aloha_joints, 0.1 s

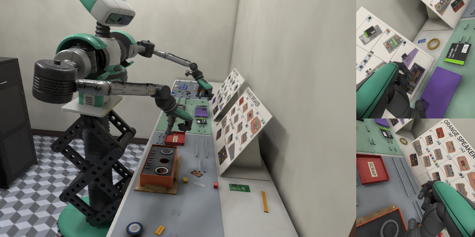R joints 98 83 -107 130 74 -42 12, 407 -206 929, 0 1 -100, 76 65 0, 30, tips 16 16 107, 16 78 107, 6 43 74, -10 40 66, -21 39 59. L joints 86 79 -96 89 107 -40 -30, 517 413 893, 0 0 -100, -87 50 0, 30, tips 16 -16 107, 16 -78 108, 7 -44 74, -10 -40 66, -22 -39 59. Torso joints 277. Base. Camera 465 -1078 1347, -7 93 -37, 99 9 5
[1.494, 1.384, -1.684, 1.551, 1.863, -0.702, -0.532, 0.31, 0.016, -0.016, 0.107, 0.016, -0.078, 0.108, 0.007, -0.044, 0.074, -0.010, -0.040, 0.066, -0.022, -0.039, 0.059, 1.708, 1.442, -1.864, 2.277, 1.289, -0.741, 0.211, 0.31, 0.016, 0.016, 0.107, 0.016, 0.078, 0.107, 0.006, 0.043, 0.074, -0.010, 0.040, 0.066, -0.021, 0.039, 0.059, 0.277, 0.000, 0.000, 0.000]

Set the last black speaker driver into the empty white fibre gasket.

[1.495, 1.389, -1.684, 1.558, 1.860, -0.701, -0.529, 0.31, 0.016, -0.016, 0.107, 0.016, -0.078, 0.108, 0.007, -0.044, 0.074, -0.010, -0.040, 0.066, -0.021, -0.039, 0.059, 1.709, 1.448, -1.864, 2.282, 1.287, -0.741, 0.211, 0.31, 0.016, 0.016, 0.107, 0.016, 0.078, 0.107, 0.006, 0.043, 0.074, -0.010, 0.041, 0.065, -0.021, 0.039, 0.059, 0.277, 0.003, 0.054, 0.068]
